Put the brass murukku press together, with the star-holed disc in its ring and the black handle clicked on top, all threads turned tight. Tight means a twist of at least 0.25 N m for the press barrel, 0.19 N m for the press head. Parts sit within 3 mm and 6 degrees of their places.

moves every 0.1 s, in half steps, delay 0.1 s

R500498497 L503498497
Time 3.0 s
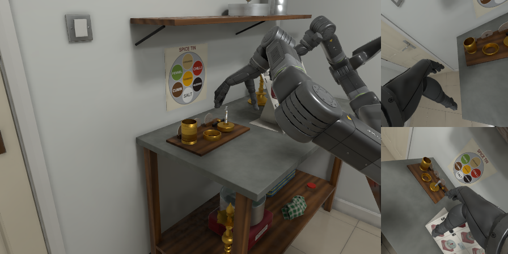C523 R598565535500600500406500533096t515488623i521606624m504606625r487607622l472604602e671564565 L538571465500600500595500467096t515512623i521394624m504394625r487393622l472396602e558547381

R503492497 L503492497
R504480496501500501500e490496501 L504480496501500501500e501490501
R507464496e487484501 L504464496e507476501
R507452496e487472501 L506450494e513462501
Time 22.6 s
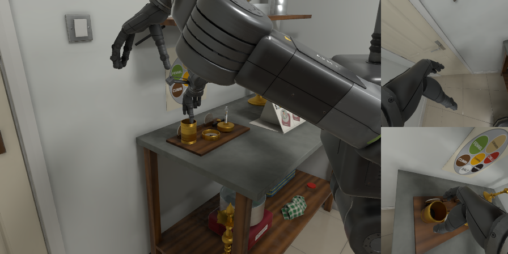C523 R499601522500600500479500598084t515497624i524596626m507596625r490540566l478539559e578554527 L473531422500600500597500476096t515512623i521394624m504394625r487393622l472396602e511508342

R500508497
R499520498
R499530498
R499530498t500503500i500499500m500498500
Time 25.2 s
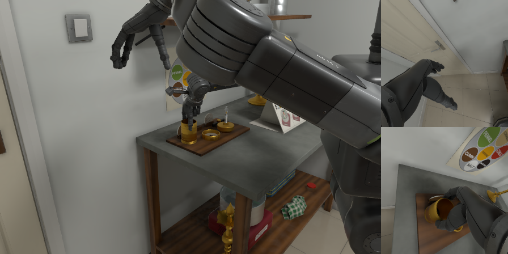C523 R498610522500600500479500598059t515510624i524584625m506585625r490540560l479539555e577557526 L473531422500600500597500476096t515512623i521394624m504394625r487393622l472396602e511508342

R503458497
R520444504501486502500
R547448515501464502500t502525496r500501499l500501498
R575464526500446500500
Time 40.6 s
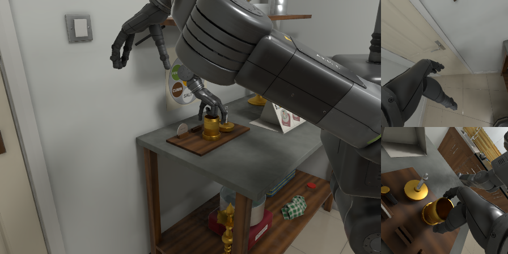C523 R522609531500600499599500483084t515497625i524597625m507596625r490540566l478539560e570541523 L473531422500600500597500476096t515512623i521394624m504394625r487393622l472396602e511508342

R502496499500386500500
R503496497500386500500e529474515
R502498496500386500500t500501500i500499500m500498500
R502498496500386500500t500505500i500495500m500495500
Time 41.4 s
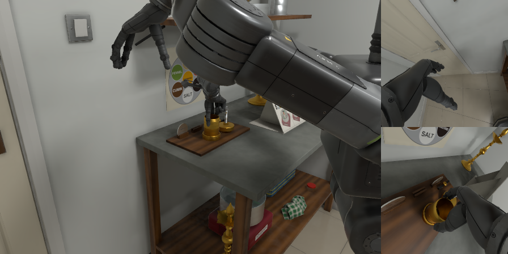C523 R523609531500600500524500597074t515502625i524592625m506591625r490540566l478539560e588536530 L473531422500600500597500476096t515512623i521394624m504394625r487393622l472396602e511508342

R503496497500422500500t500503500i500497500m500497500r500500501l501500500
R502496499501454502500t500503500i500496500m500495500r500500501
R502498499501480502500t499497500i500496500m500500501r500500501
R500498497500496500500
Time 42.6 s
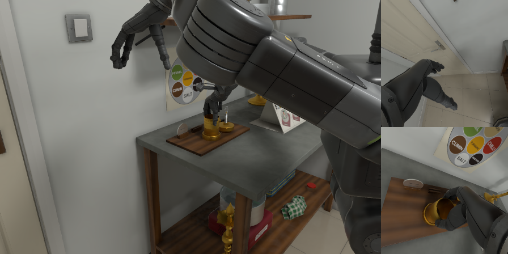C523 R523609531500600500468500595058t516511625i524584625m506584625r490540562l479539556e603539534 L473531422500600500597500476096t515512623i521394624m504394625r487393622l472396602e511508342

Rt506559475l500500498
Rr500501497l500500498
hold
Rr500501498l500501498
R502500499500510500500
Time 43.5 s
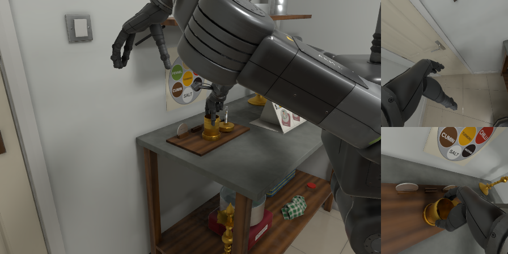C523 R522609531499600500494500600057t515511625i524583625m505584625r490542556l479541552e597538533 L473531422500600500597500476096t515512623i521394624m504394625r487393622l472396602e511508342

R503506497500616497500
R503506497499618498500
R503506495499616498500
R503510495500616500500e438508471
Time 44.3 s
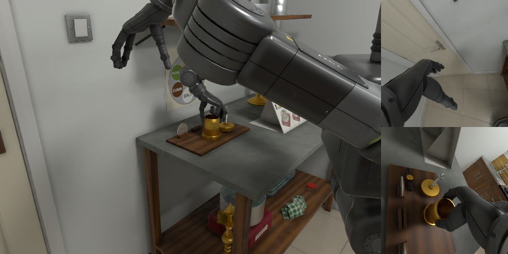C523 R523609532500600500600500508057t516511625i524583625m505584625r490542556l478542551e571540523 L473531422500600500597500476096t515512623i521394624m504394625r487393622l472396602e511508342

R500528494499562498500
R499530493498556501500
R498530494498554501500
R498530494498554501500t505560474m500469490r500501499
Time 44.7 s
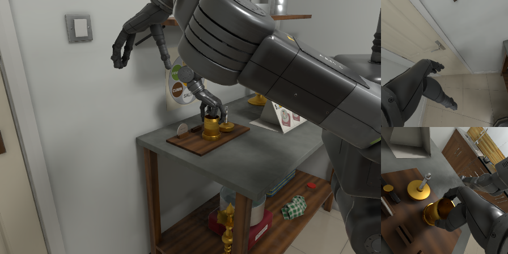C523 R523610532500600500594500466057t517510625i524582625m505583624r490542556l478542551e569543523 L473531422500600500597500476096t515512623i521394624m504394625r487393622l472396602e511508342

R498528494500556500500
R496528495500556500500
R497528497500554500500
R497528497498554501500
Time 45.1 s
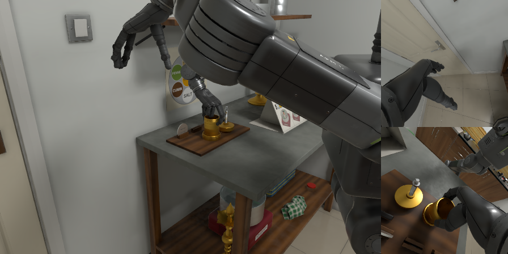C523 R523610532501600500574499433057t518510625i525582625m506583624r490543556l478542551e571545524 L473531422500600500597500476096t515512623i521394624m504394625r487393622l472396602e511508342

R497528497501554502500
R496528495501556502500
R496526498500556500500
R496526498500544500500
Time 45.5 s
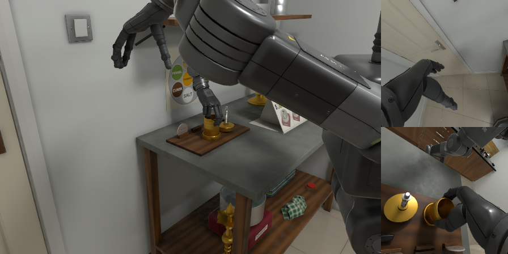C523 R523610531500600499540499409057t517510624i525582625m506582624r490543556l478542551e578547527 L473530422500600500597500476096t515512623i521394624m504394625r487393622l472396602e511508342

R496526498500530500500
R496526498501522502500
R496526498503520500500e511502507
R496526498502520499500
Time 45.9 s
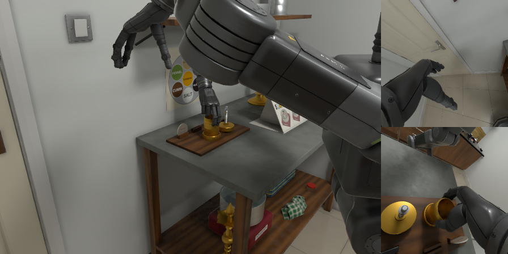C523 R523610531500600499526499403057t515510624i525581625m507583624r490543556l478542551e581547529 L473530422500600500597500476096t515512623i521394624m504394625r487393622l472396602e511508342

R494526500502520499500
R494526500500522500500
R497500500500494500500
hold
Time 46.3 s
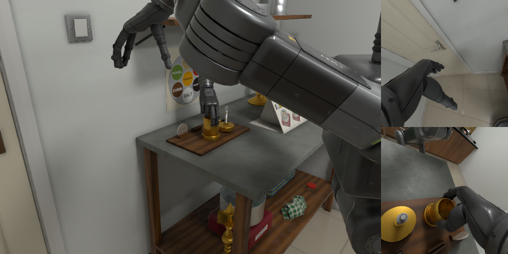C523 R523610531500600498517498402057t513510624i525581625m506583624r490543556l478542551e584546530 L473530422500600500597500476096t515512623i521394624m504394625r487393622l472396602e511508342

R496504501
hold
Rt506559475
hold
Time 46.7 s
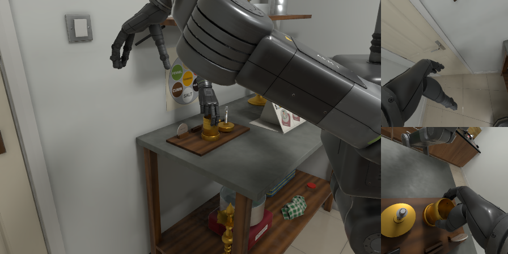C523 R523610531500600498521498402057t515510624i525582625m506583624r490543556l478542551e583546529 L473531422500600500597500476096t515512623i521394624m504394625r487393622l472396602e511508342

R500500500t502534493i498484498m500483497
R500496500t501500500i500500501m500499500
R502494499t500499500i500501500m500501500
R502494499t500499500i500501500m500501500
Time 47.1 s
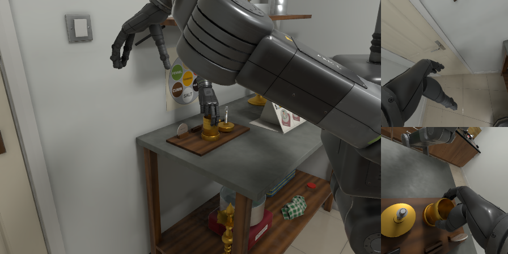C523 R523610531501600498521498402060t515509624i525584626m506585625r490543556l478542551e583546529 L473531422500600500597500476096t515512623i521394624m504394625r487393622l472396602e511508342

R502482499t500499500i500501500m500501500
R502460499t500498500i500502500m500501500
R504450502502490499500t500489499i499511500m500512500r500498504l500498504
R510458505503476495500t500487499i499518499m500519500r500499503l500499503
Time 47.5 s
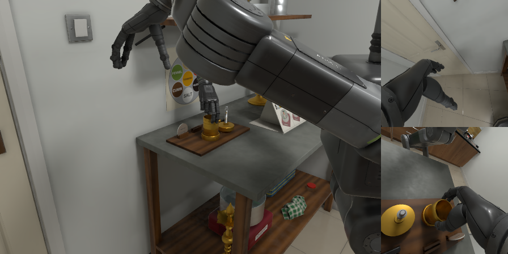C523 R523604532500600499523499403069t515505624i525588626m506589625r490542556l478541551e584544530 L473531422500600500597500476096t515512623i521394624m504394625r487393622l472396602e511508342

R515478508505460490500t500486499i499519498m500520499r500498507l501498506
R519494510507448486500t500492500i499510499m500510500r500499504l500500503
R522504513508440485500i500501500m500502500l500500503
R524506513510436487500t500500501i500496502m500497501r500500502l500500502
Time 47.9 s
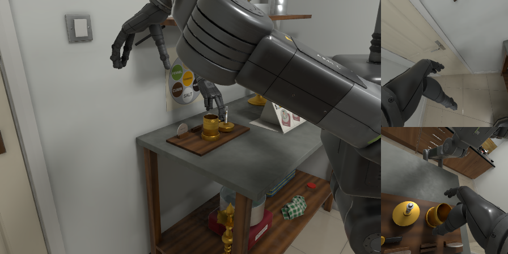C523 R526601534507600503549499413096t515491624i524606624m506608625r490540562l478540556e579543528 L473531422500600500597500476096t515512623i521394624m504394625r487393622l472396602e511508342

R526506515511436488500m500496500r500500502e482482489
R526506515512436490500m500496500r500500502e491472492
R526506515515436493500m500497500r500500502l501500501
R527508514515436493500r500500502
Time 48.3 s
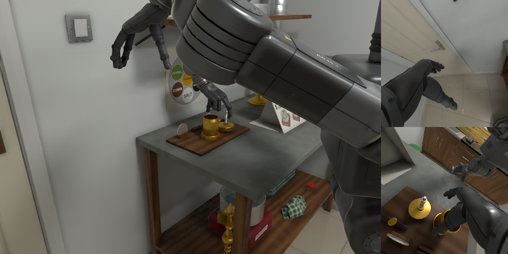C523 R532603539510598517585500448095t515492624i524602625m506603625r490540565l478540558e575538526 L473531422500600500597500476096t515512623i521394624m504394625r487393622l472396602e511508342

R527510516516438494500
R528512518515438495500l500499501
R527518522514440498500
R524526525516444500500
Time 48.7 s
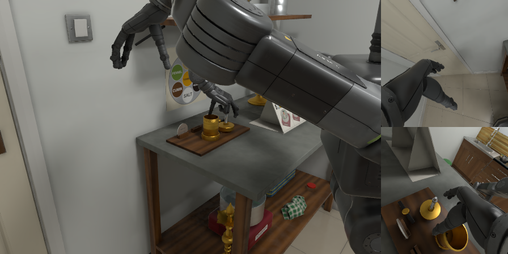C523 R536606542504596529599501484095t515492624i524602625m506602625r490540566l479539559e579537527 L473531422500600500597500476096t515512623i521394624m504394625r487393622l472396602e511508342

R518532527511456501500
R509536526507474499500
R504530520503490500500
R502518512503496500500
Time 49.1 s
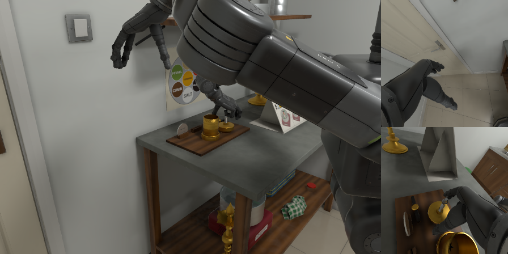C523 R539613548496594535599500511095t515492624i524602625m506602625r490540566l478539560e585538530 L473531422500600500597500476096t515512623i521394624m504394625r487393622l472396602e511508342

R503506503
hold
hold
hold
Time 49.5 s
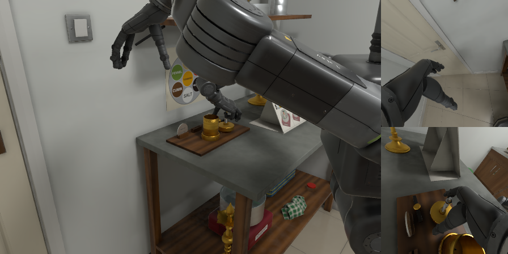C523 R539615550495593536599501512095t515492624i524602625m506602625r490540566l478539560e585539530 L473531422500600500597500476096t515512623i521394624m504394625r487393622l472396602e511508342

hold
R505512496
R509528492t500503500i500497500m500497500
R509538492t500505500i500495500m500495500
R506536495t500505500m500495500
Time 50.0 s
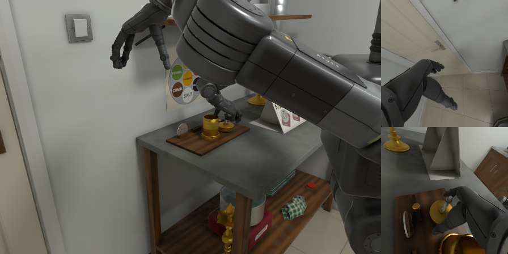C523 R540617549495593536599501512094t515493624i524601626m506601625r490540566l478539560e585540530 L473531422500600500597500476096t515512623i521394624m504394625r487393622l472396602e511508342

R503522497t500505500i500496500m500495500
Ri500499500m500498500
R500498497t500512501i500494501m500494500r500500498l501500498
Rt500503500i500496500m500496500r500501500l501500500
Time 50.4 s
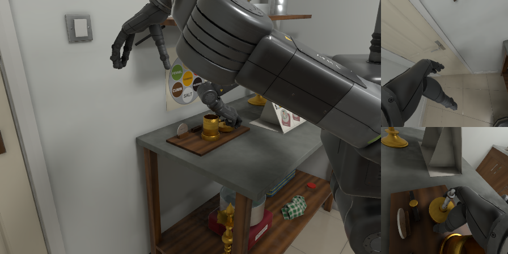C523 R540623549495593536599501512081t515499624i524596626m506595625r490540566l478539560e584543530 L473531422500600500597500476096t515512623i521394624m504394625r487393622l472396602e511508342

Rt500503500m500495500r500500501
Rt500503500i500501500m500497500r500500501
Rt501515500i499496501m500493500r500500498l500500498
Rt501525499i499490501m500489499r500500497
Rt501526498i499489501m500488499r500500497l501500497
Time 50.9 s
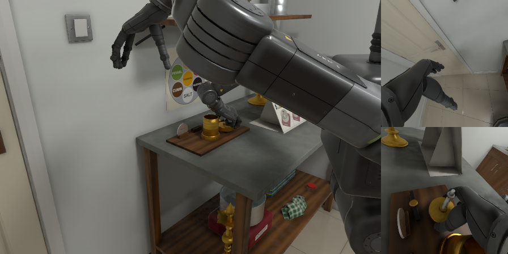C523 R540623549495593536599501512073t515504625i524593626m506592625r490540566l479539559e584543530 L473531422500600500597500476096t515512623i521394624m504394625r487393622l472396602e511508342

Rt501526497i499488500m500486498r500500497l501500497
Rr500500497
Rt501525498r500500497l500500498
Rm500486499r500500497l500500498
hold
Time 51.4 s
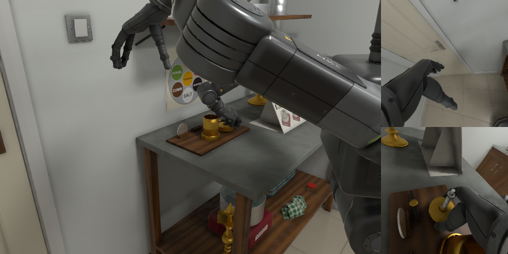C523 R540623549495593536599501512071t515505625i523592626m506591625r490540561l479539555e584543530 L473531422500600500597500476096t515512623i521394624m504394625r487393622l472396602e511508342

Rr500501497l500501498
R502482499
R502458499
R500428497500500500500r499501499l500501499
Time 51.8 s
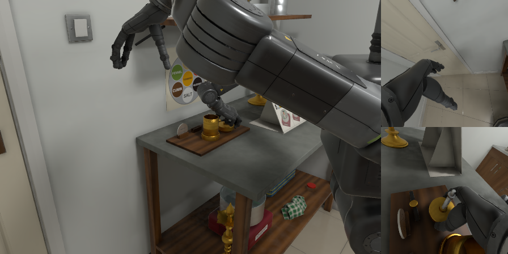C523 R540620549495593536599501512071t514505625i523592626m506591625r490541558l479540552e585542530 L472531422500600500597500476096t515512623i521394624m504394625r487393622l472396602e511508342

R500402494
R498392491500498500500
R489394483500492500500r500501499l500501499
R469416463500478500500
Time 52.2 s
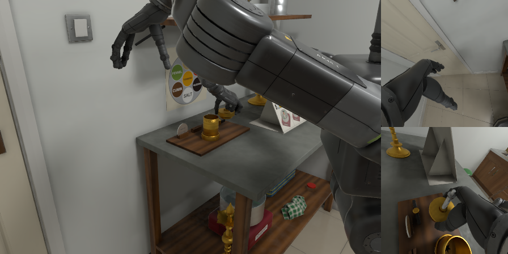C523 R539601548494594535599501514071t514505625i523592626m506591625r490542557l478541552e589535531 L473531422500600500597500476096t515512623i521394624m504394625r487393622l472396602e511508342

R443448436502462499500
R428476422502452499500e446478477
R431492425502454499500e448480476
R451500445500466500500
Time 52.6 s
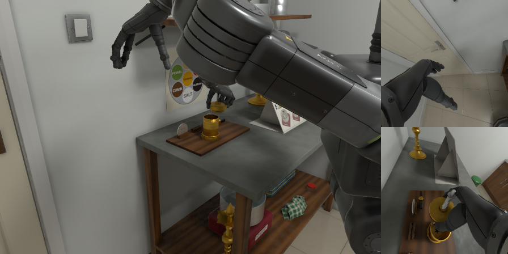C523 R527595536486593533592500538071t514505625i523592626m506591625r490542556l478542551e583532528 L472531422500600500597500476096t515512623i521394624m504394625r487393622l472396602e511508342

R474508467500480500500
R489510483498490501500
R496506493
R499500493500498500500
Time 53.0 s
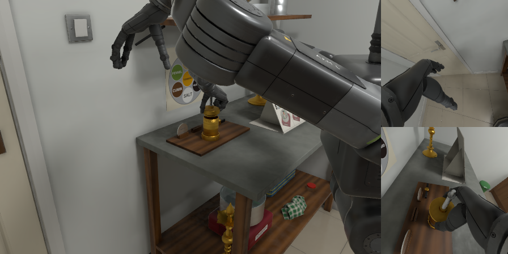C523 R521597530482594530586501550071t514505625i523592626m506591625r490542556l478542551e578531526 L473531422500600500597500476096t515512623i521394624m504394625r487393622l472396602e511508342

R500498494
R502496496
hold
hold
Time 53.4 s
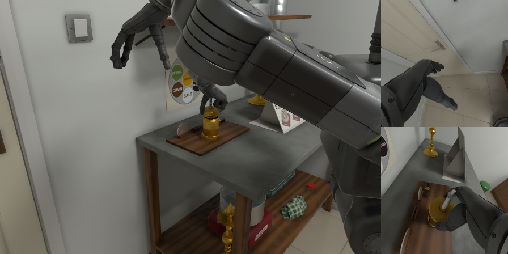C523 R521597530482594530586500551071t514505625i523592626m506591625r490542556l478542551e577531525 L472531422500600500597500476096t515512623i521394624m504394625r487393622l472396602e511508342

hold
R506496498
R507498499
R506500498t503526498r500501499
R503504497
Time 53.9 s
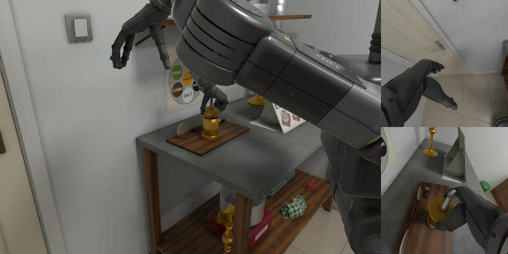C523 R522598530482594530586500551071t514505625i523592626m506591625r490542556l478542551e578531526 L473531422500600500597500476096t515512623i521394624m504394625r487393622l472396602e511508342

R503506497
R503506497
R502504496
R502506499
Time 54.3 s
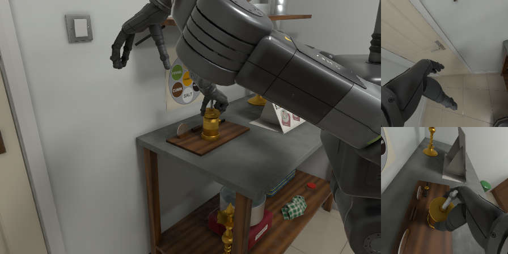C523 R522600530482594530586500551071t515505625i523592626m506591625r490543556l478542551e578532526 L473531422500600500597500476096t515512623i521394624m504394625r487393622l472396602e511508342

R502508499
R502506499
R502504496
R502504496
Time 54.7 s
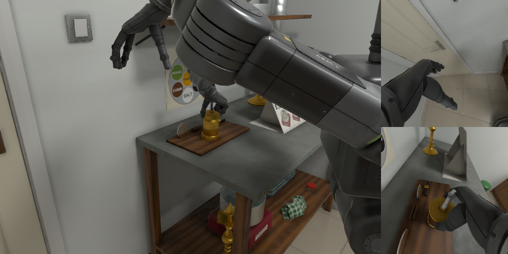C523 R522602530482594530586500551071t515505625i523592626m505591625r490543556l478542551e577533526 L473531422500600500597500476096t515512623i521394624m504394625r487393622l472396602e511508342

R502506499
R502504499
Rt501526497i500489500
R502498496
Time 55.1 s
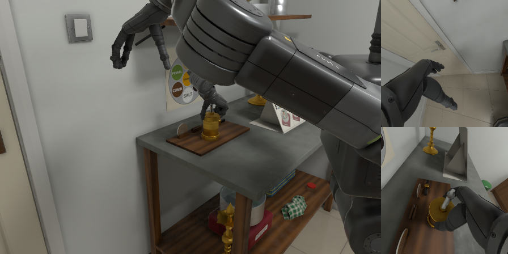C523 R522604530482594530586500551071t515505625i523592626m505591625r490543556l478542551e577534526 L473531422500600500597500476096t515512623i521394624m504394625r487393622l472396602e511508342

hold
hold
hold
R500498497501520502500
R499502496501542502500
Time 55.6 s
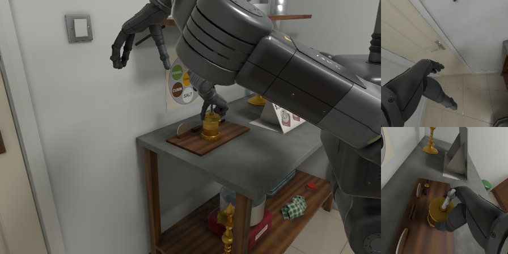C523 R522604530482594530587500550071t515506624i524592626m506591625r490543556l478542551e577534526 L473531422500600500597500476096t515512623i521394624m504394625r487393622l472396602e511508342

R496504495500568500500
R495504497499586498500e446516470
R496504498499594498500e446510467
R494504500500596500500
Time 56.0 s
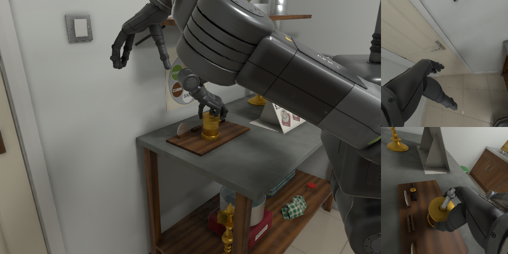C523 R522604530499594535600500503071t516506624i524592625m506591625r490543556l478542551e569536522 L473531422500600500597500476096t515512623i521394624m504394625r487393622l472396602e511508342

R496502501501598502500
R496502501500596500500e469532479
R498504501500596500500e477524483
R498502501500596500500
